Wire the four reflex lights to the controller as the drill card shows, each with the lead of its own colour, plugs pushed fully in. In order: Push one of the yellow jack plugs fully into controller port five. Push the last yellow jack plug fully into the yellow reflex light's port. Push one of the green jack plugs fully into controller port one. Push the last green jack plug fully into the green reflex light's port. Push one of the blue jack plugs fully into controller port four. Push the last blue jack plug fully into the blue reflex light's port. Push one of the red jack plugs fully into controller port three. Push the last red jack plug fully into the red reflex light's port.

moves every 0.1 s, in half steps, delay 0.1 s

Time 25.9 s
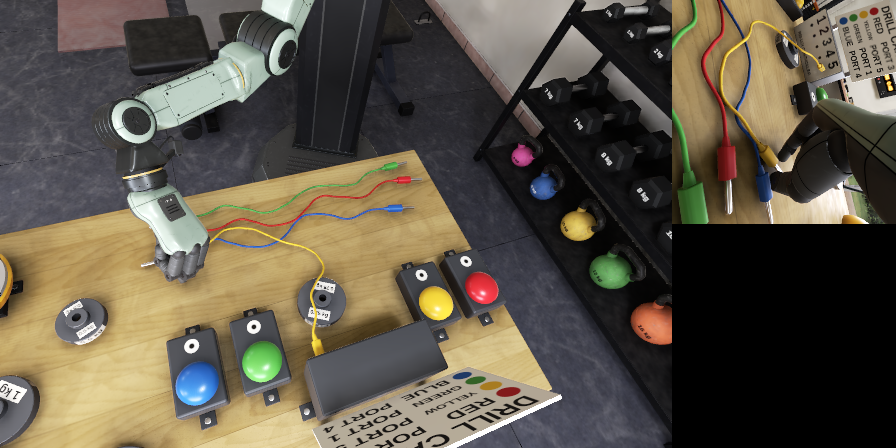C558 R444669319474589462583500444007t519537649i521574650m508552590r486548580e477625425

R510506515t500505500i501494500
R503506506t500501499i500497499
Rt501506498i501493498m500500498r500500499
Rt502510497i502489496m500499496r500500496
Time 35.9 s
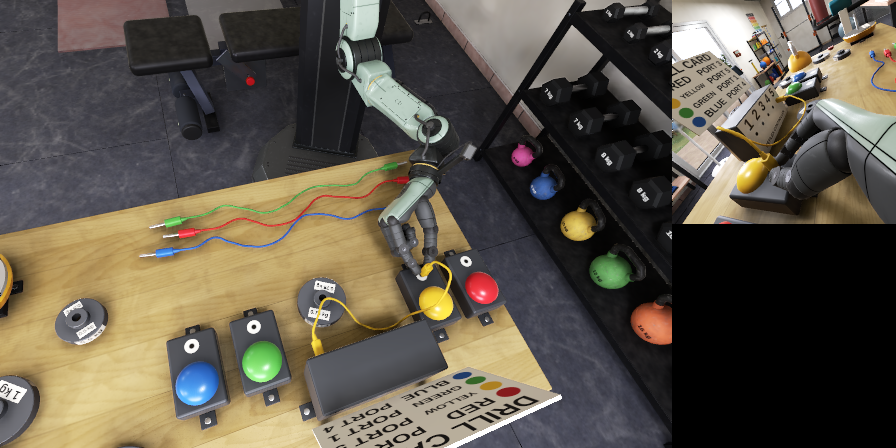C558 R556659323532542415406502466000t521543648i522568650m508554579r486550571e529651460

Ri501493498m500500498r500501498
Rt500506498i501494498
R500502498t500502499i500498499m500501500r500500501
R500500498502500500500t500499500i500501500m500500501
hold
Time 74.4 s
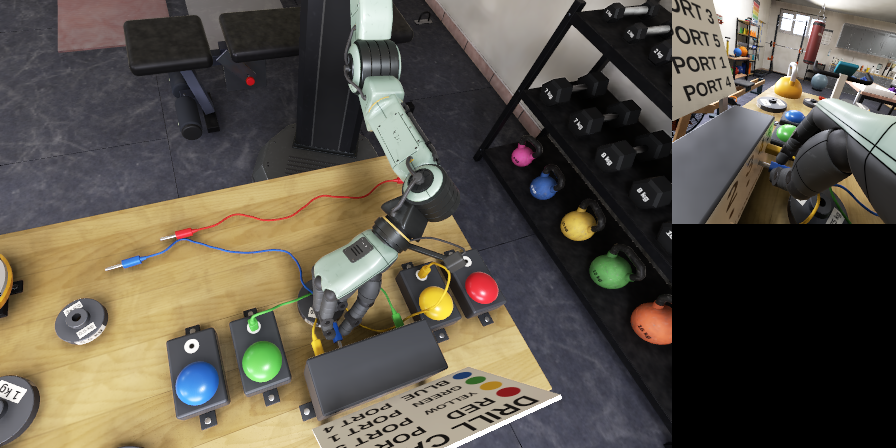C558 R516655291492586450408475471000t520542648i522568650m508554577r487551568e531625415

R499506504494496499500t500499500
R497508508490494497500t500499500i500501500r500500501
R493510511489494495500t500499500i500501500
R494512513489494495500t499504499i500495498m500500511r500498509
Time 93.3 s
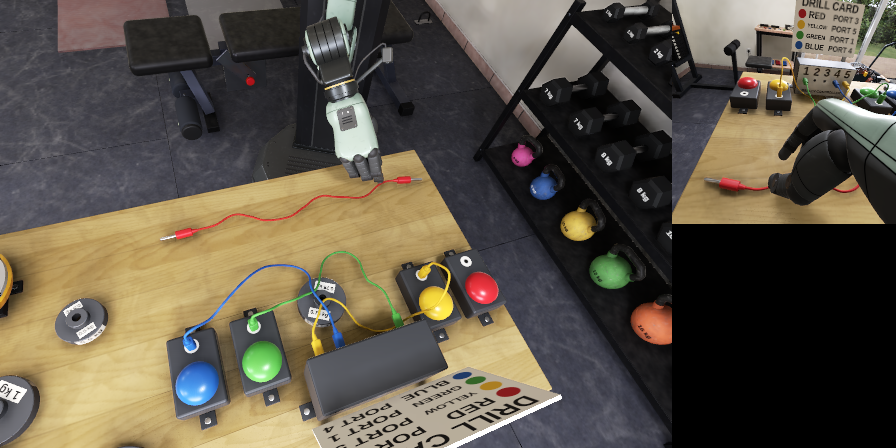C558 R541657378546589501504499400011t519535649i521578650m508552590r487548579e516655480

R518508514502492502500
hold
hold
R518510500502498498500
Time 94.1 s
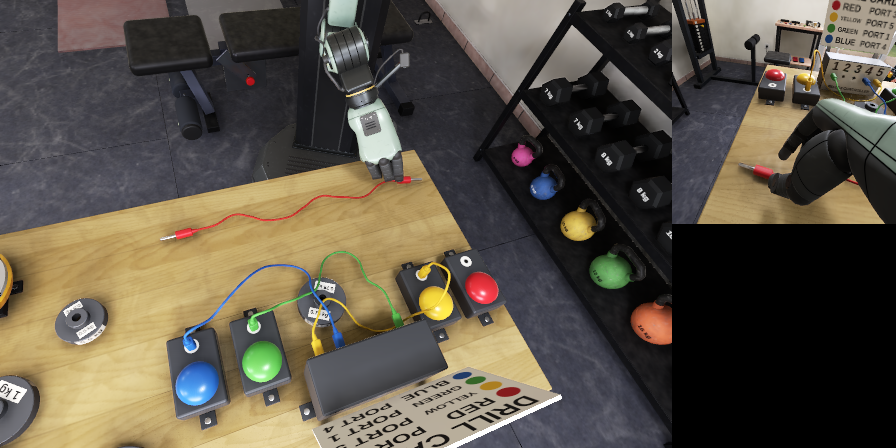C558 R551662381545589506512501401011t519535649i521578650m508552590r487548579e517655482

R512526500t500501500i500498500
R504526501t500505500i501494500
R500524502
R500514500t500504500i501494500
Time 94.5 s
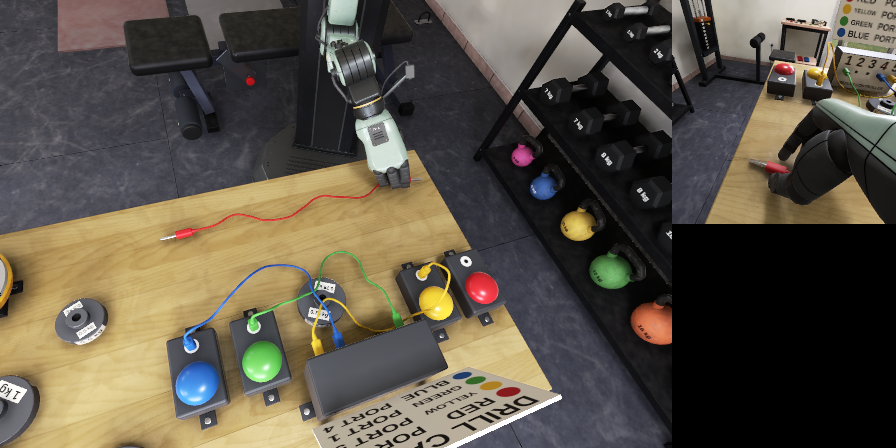C558 R555668381545589507514501401007t519537649i521574650m508552590r487548579e517655485

Rt500504500i501494500
Rt499504500i500494500
Rt499505500i500494500
Rt499503499i500497499
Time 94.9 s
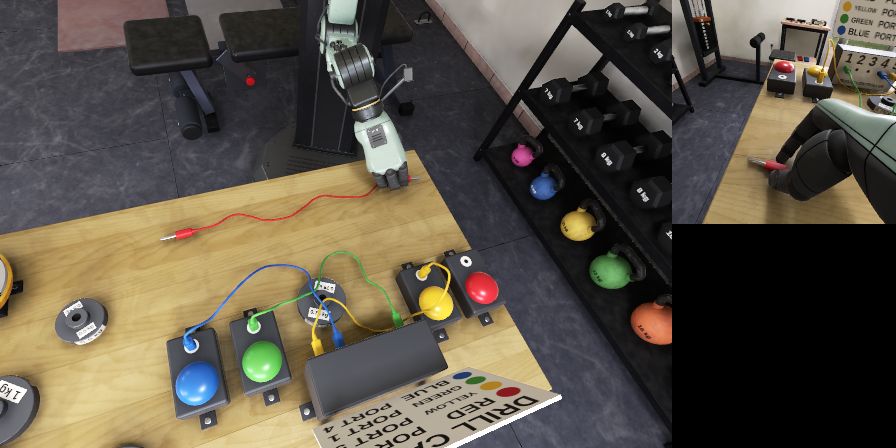C558 R554669381545589507514501401003t520539649i522569651m508552590r487548579e517655485

Rt499507497i501493497m500500498r500500499
Rt500512496i502490496m500499496r500500496
Rt500513496i502489496
R500502500m500500496r500500496
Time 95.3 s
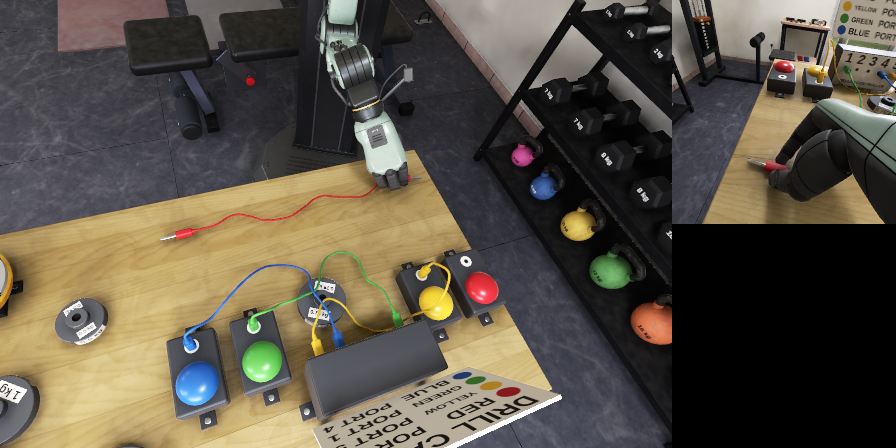C558 R554669381545589507514501401001t520539649i522567650m508552588r487548578e517655485

R500484498498508500500m500500496r500500497
R500462498496516501500m500500496r500500497
R497450496496520503500t501509498i501493498m500500496r500501497
R492452489496524503500t502510497i501492497m500500496r500501497
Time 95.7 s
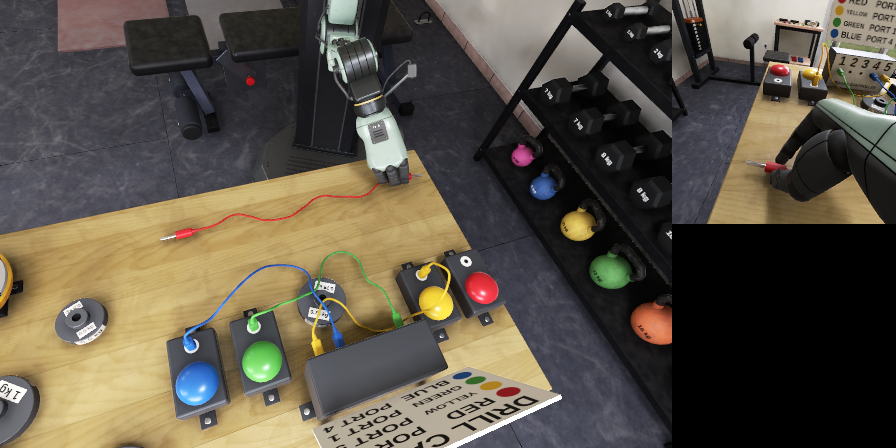C558 R554664381545589502506499400000t519540648i522567650m508552582r487548573e517655485

R486460472494528503500t502511497i501491497m500500496r500501497
R478470457495530505500t502512497i502489496m500500497r500501497
R470482441495534505500m500501497
R462492430495536505500t501508498i501493498r500501498
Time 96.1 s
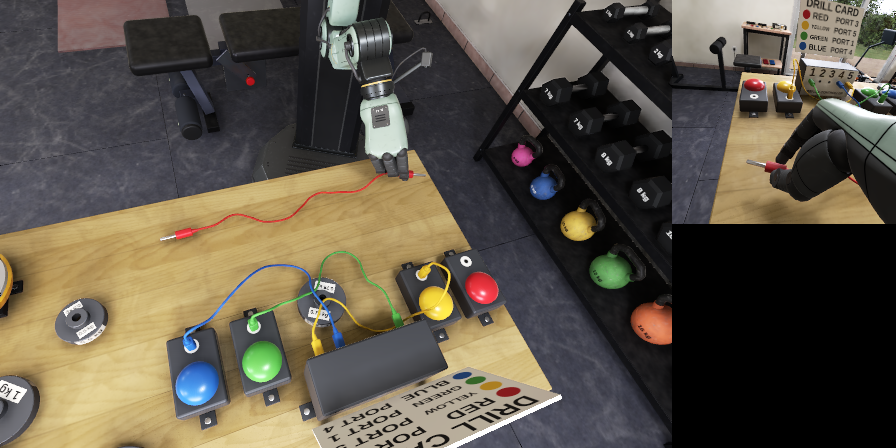C558 R550656373542590489484496401000t519540648i522567650m508552578r487550569e518655480

R462496426493536505500t502507498i501494498m500502499r500502499
R462496424493538505500t502508498i501493498
R460496425493538505500t502509498i502491497
R461496422493538505500t501511497i501490496
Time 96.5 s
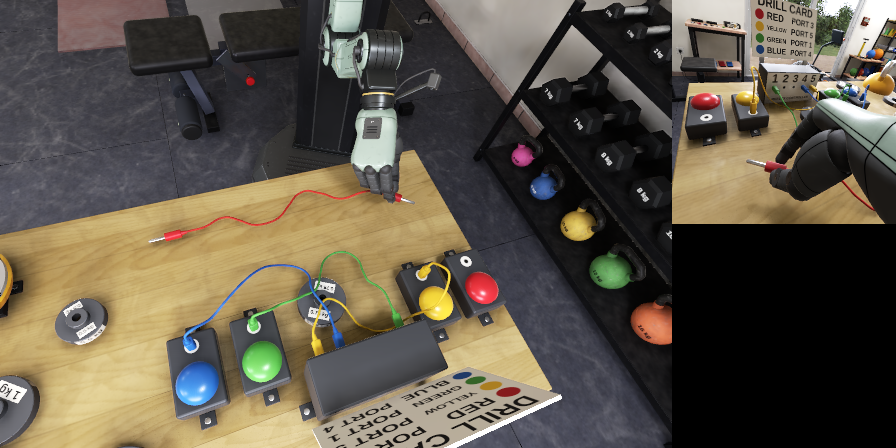C558 R542655358535591476460491409002t520540649i522568650m508554576r487552568e519654472

R461498422493538505500t501512497i501489496m500500499
R461498422493538507500
R462496424493538507500t502512497
R463496422493538505500
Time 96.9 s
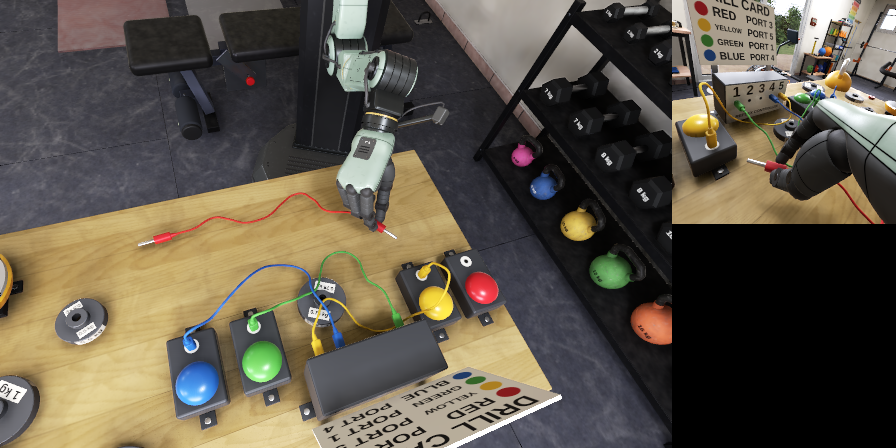C558 R533654340523590463436485425001t520541649i522567650m508554576r487552568e522651460

R463498422495538505500
R463498422495538505500
R466498426493536505500
R471500431495534505500
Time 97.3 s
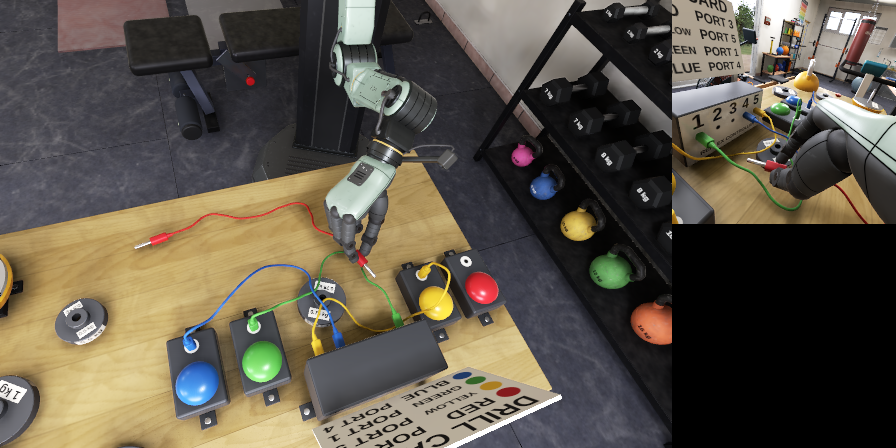C558 R523653320506588453416479450001t520541649i522568650m508554575r487552568e527644441

R484506440497526504500
R497510448497520504500
R504514457496516503500
R507512465498512502500
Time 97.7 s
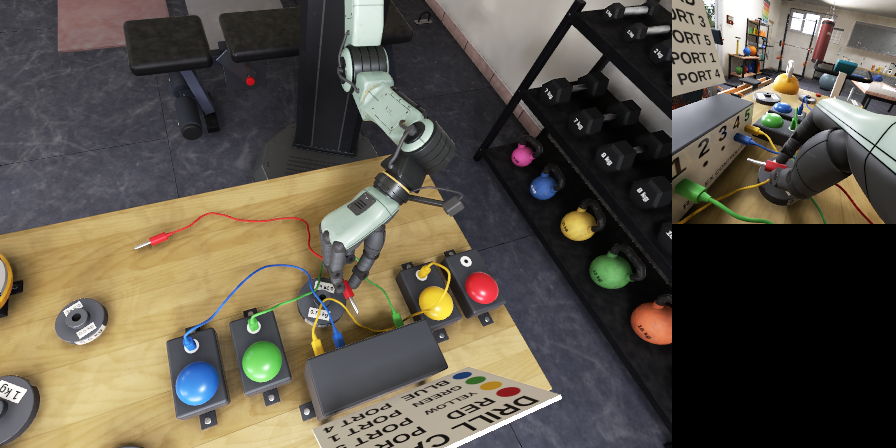C558 R520654307494587451409475467001t520541649i522568650m508554575r487552568e531636429

R506508481
hold
Rt502509497i501491497
Rt502506498i501494498
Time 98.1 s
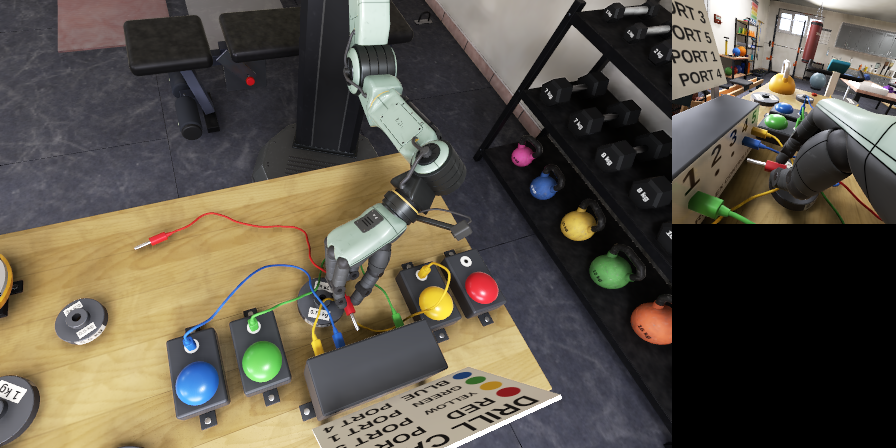C558 R521655303492587451408475471001t520541649i522568650m508554575r487552568e532634426

R500500498t502505499i501495499m500500502r500499501
R504500487498504498500m500499503r500499502
R509500479498506498500
R511500476500504500500t500505498m500499502r500499502
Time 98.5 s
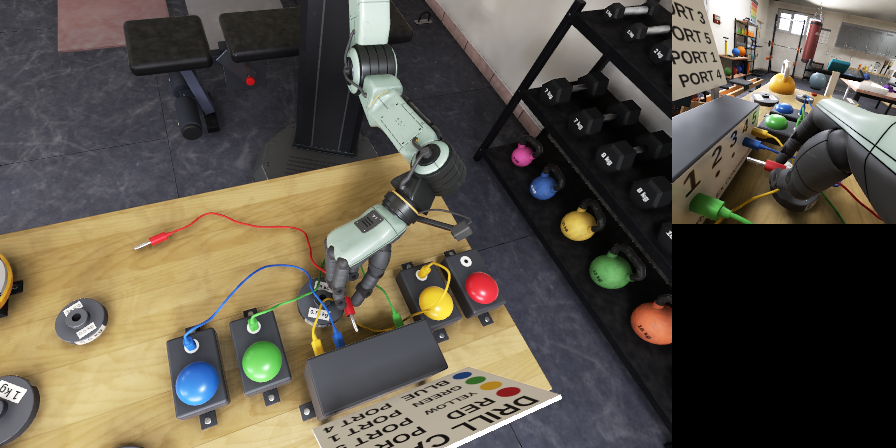C558 R521655302492586450407475473002t521540649i522568651m508553578r487551569e533632423

R509500479500504500500
R508500483
R506498485
R506500485
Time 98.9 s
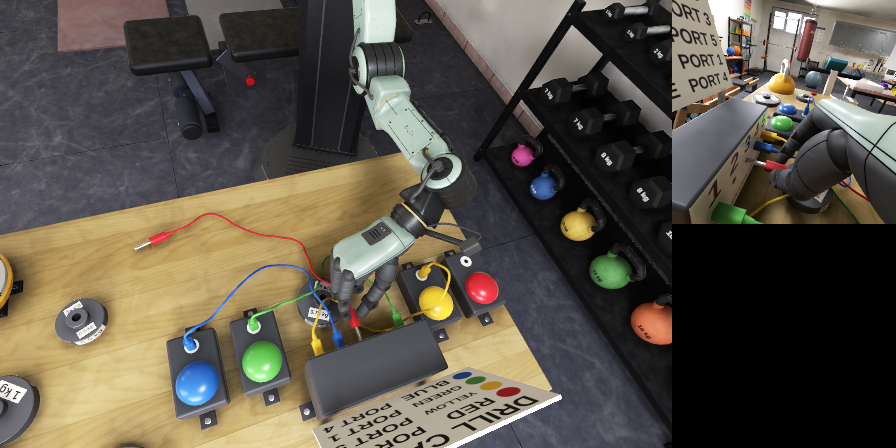C558 R523656298490586450406475475001t520540648i522568651m508553579r487550571e534629420

R506500485
R506500485
R506498485
R505498489t502506499i500494498
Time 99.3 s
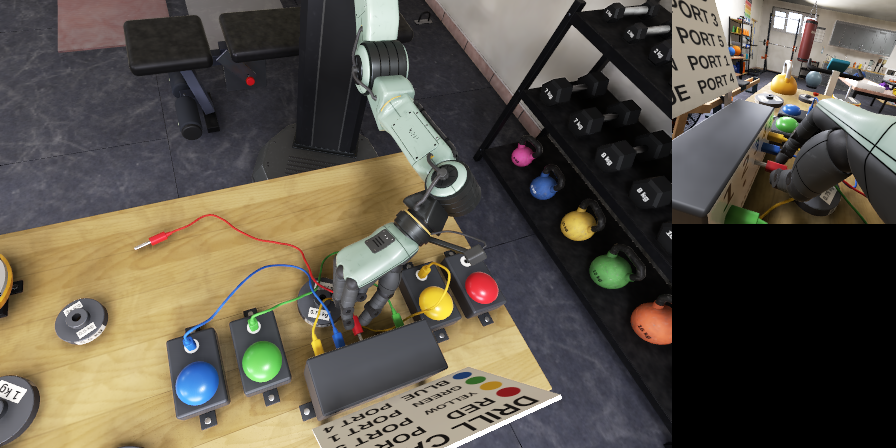C558 R524656294490586450406475475001t519540648i522568651m508553579r487550571e535626417

Rt502505499i500496498r500501499
hold
Rt502505499i501495498
Rt502503499i501496499
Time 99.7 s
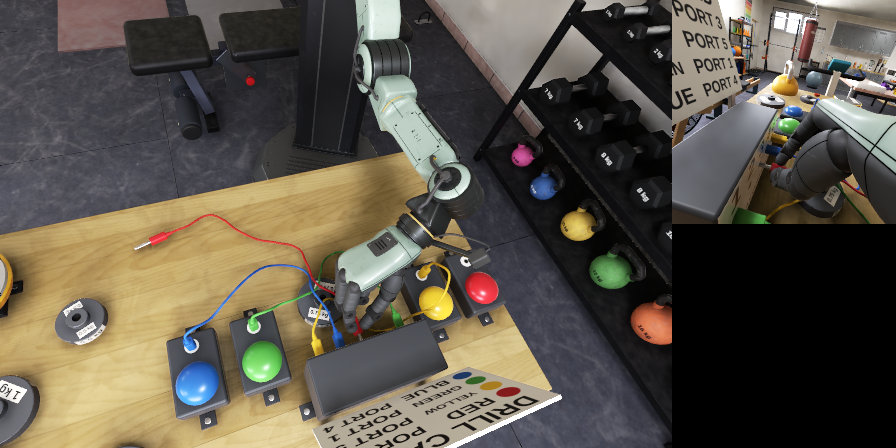C558 R525655293490586450407475475000t520542648i522567650m508553579r487551570e535625416

R500502500498500500500t500501500i500499500
R498502500498498500500t500499500i500501500
R496506503494494499500
R495508509492492497500t500499500i500501500
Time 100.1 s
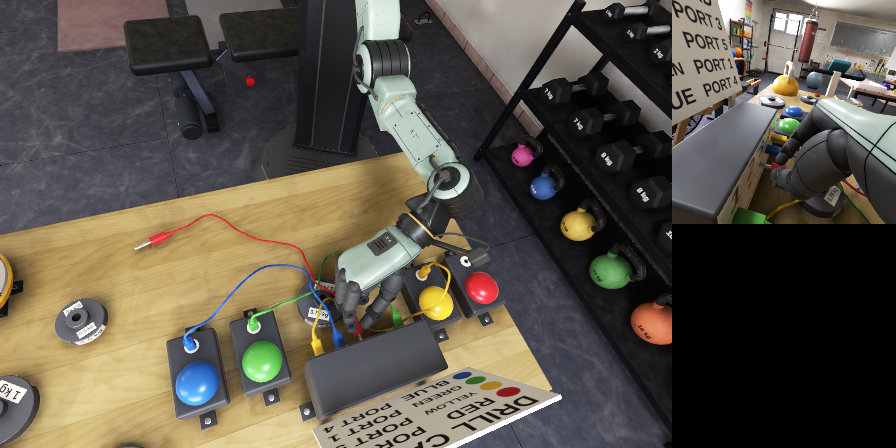C558 R525655293491586449407475474000t520542648i522567650m508553579r487551570e535625416

R494512513490490497500t500499500i500501500
R494514515490490497500t500502500i500498500m499500510r500497510
R494510513490490497500t500509498i501490497m500500508r500498508
R495506509490492497500t501517495i503481493m500500503r500499503
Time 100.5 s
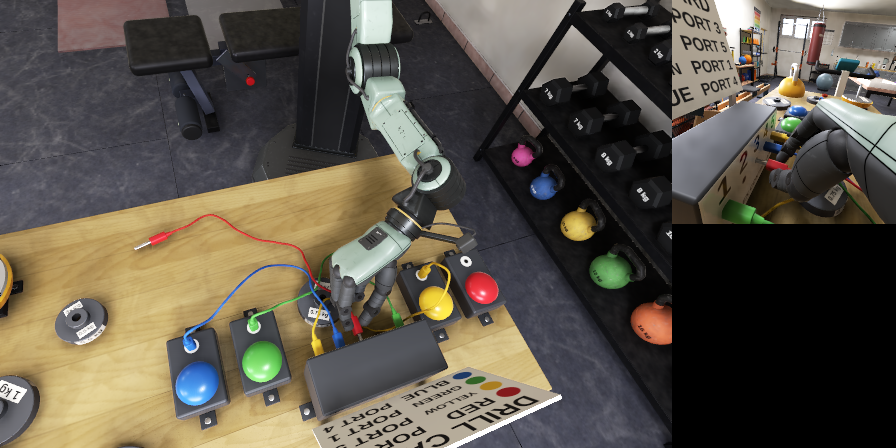C558 R524657295496582442408474470002t520540648i522570651m508552581r487550572e532632423

Rt502525491i505473488m500500496r500500497
Rt502528489i506471486r500500497
R498502502500500500500t502529488i506470486m500500496r500500497
R500502502m500500496r500500497
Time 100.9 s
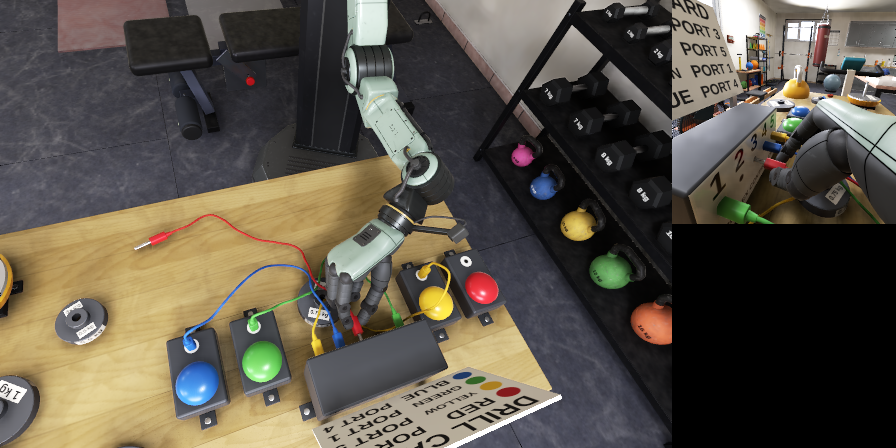C558 R524657296499579438409474468000t521542648i522568650m508552583r487549574e531635427

R502500502r500501497
R504498497m500500496r500501497
R505496491
R510496485i506470485m500501497r500501497
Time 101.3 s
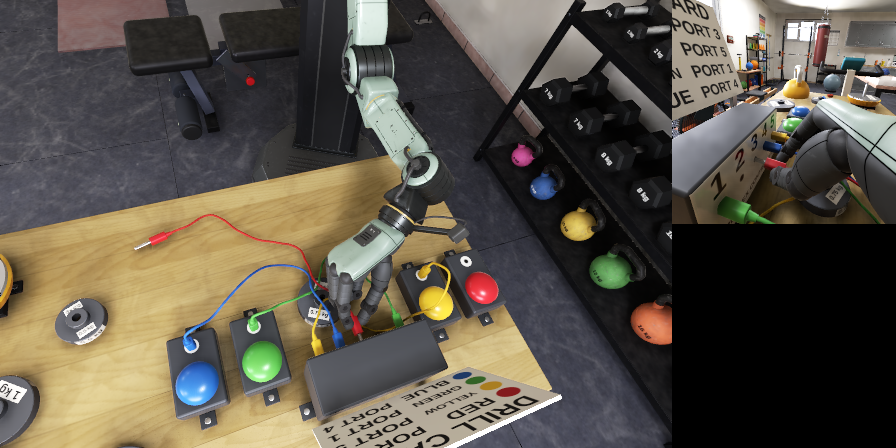C558 R524657296499579438409474468000t520542648i522569650m508553579r487550571e531635427

R513498478
R513500476
R511498476i506470486r499501499
R512500472
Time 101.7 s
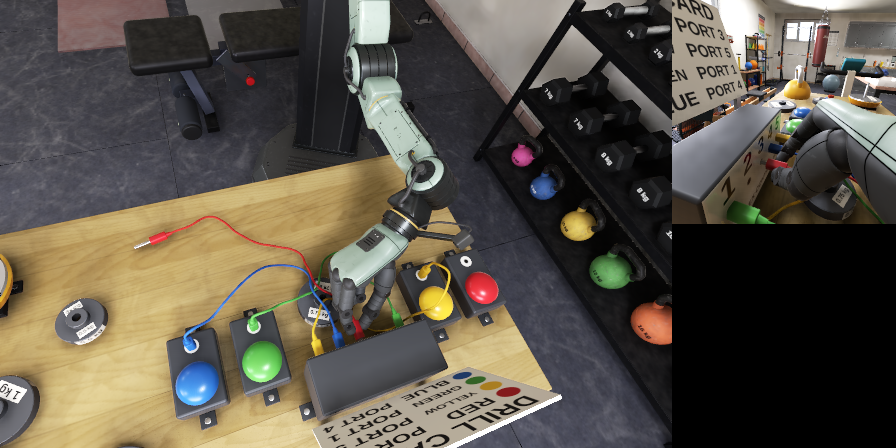C558 R525657293499579439409474468000t519543648i522569650m508554576r487551568e532632424

hold
hold
R507502489
hold
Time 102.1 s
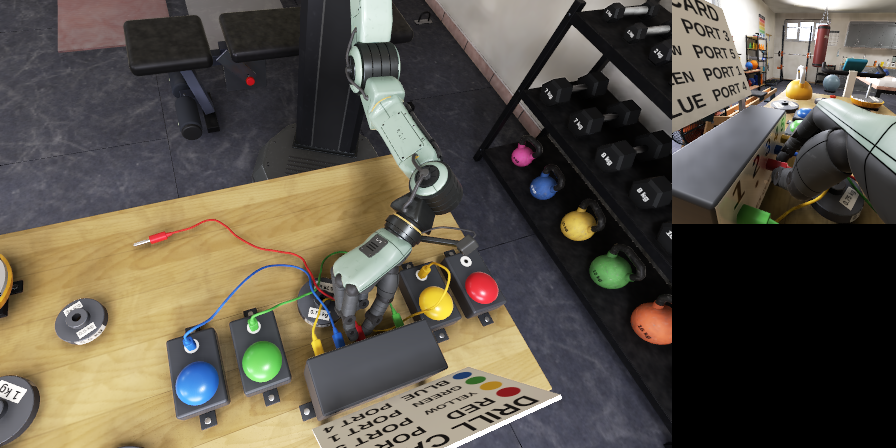C558 R526657291499579439409474468000t519543648i521569650m508554576r486551567e532630421

hold
R505502493
R505502495t503521492i504477490
R504502497t501507498i502492498
R504502499t500499500i500501500
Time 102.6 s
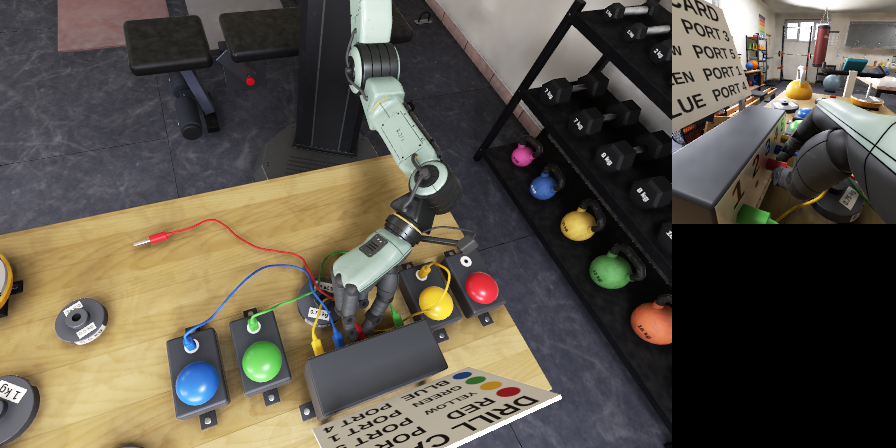C558 R526657291499579439409474468000t519543648i521570650m508554576r486551567e532631422

R504500499
R502496500500496500500t500499500
R503480508503492504500t500499500i500499499
R504460516505486509500t500498500i500500499
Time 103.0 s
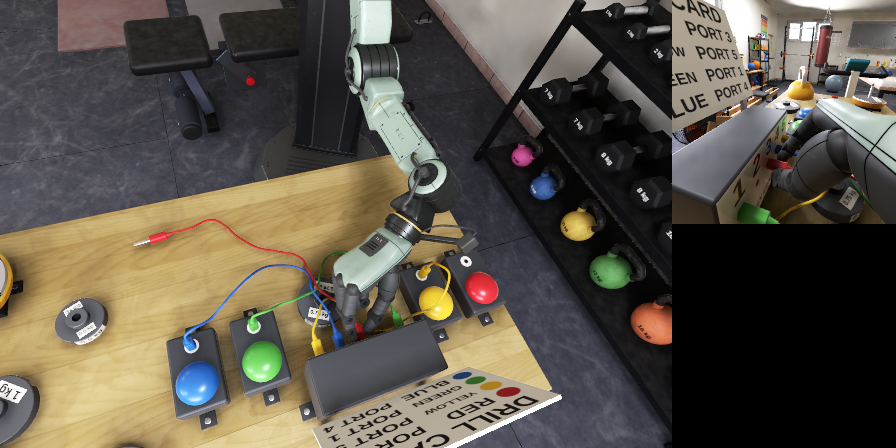C558 R526656291500579439410474466002t519542648i521573651m508554576r486551567e532631423

R495450521510480515500t500494500i499505499m500500502r500499502
R481450525510478517500i499506500r500498506
R461462527513474519500m500499508r501497508
R441476526513472520500t501498501m500499505r501498508
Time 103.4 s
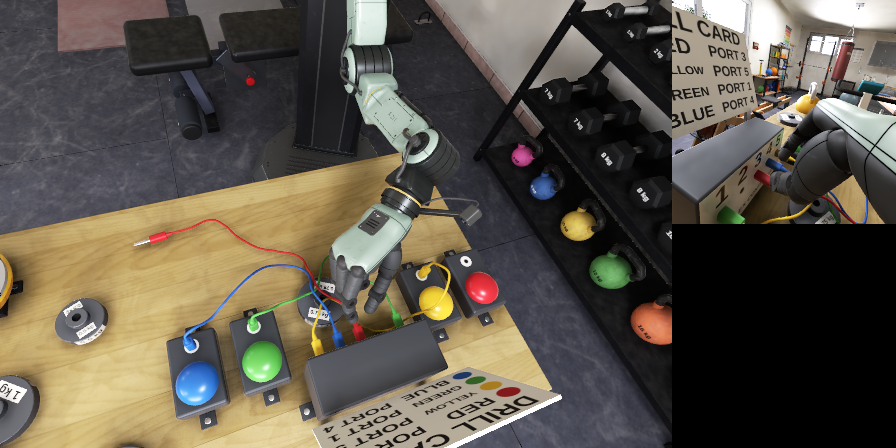C558 R522645297499584446422466448010t519536648i521577650m508553579r486549573e528636427

R429486526513472520500m500499509r501499506
R423490528513472520500t501499501r500500504
R421494529513470520500m500500506
R423494526513470520500
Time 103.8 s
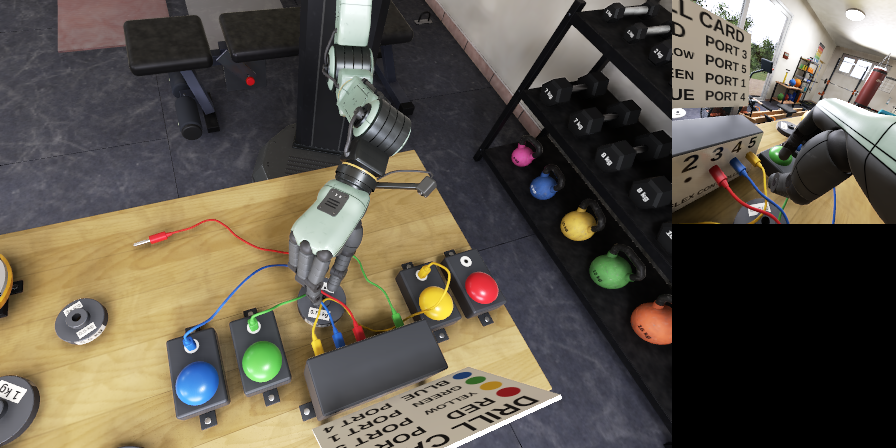C558 R508643303497588453439461431011t519535649i521577650m508552587r487548579e521639431

R423494526513472520500r500500501
R423498528513472522500
R423502528513472522500
R423504528513472520500
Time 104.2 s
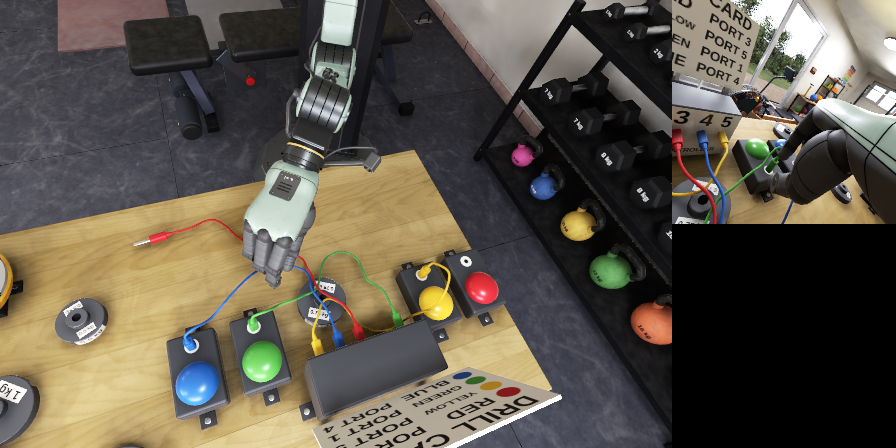C558 R490642310492592461463461416011t520535649i521577650m508552589r487548580e512641435

R423504526513470520500
R423508526515470520500
R423514528515472522500
R423516528513472522500
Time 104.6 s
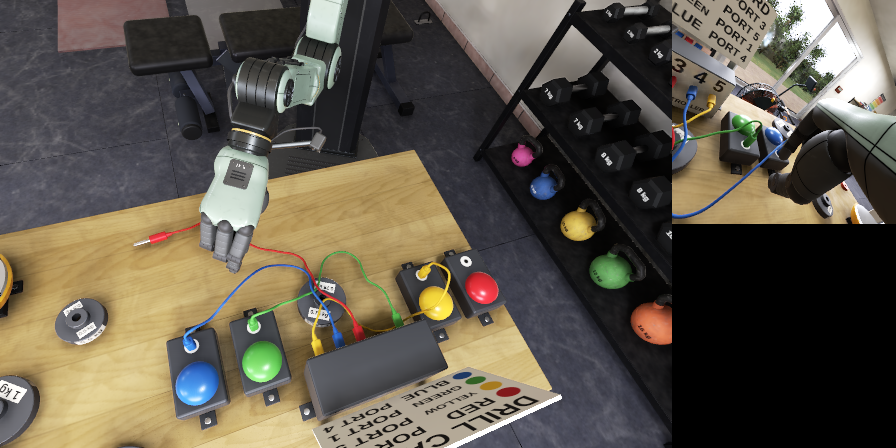C558 R470644317484594469492467406011t520535649i521577650m508552589r487548580e501640436

R423518528513472520500
R423520528513472520500
R423524528515472520500
R423526528515472520500
